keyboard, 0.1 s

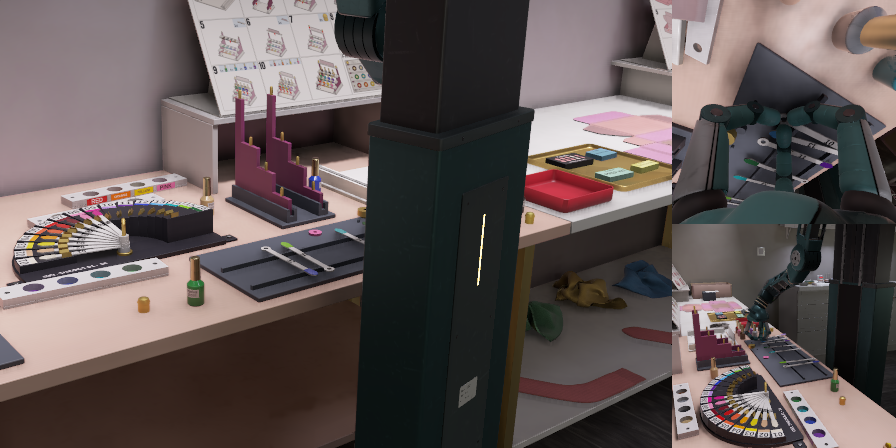R 157 546 1621, -1 100 -3, 64 -2 -77, 10, tips 0 -14 136, 11 7 136, -11 7 137. Base. Camera 564, 1 33 94, 100 -4 0

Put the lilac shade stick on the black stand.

> a5 r6 s3 q2 x10
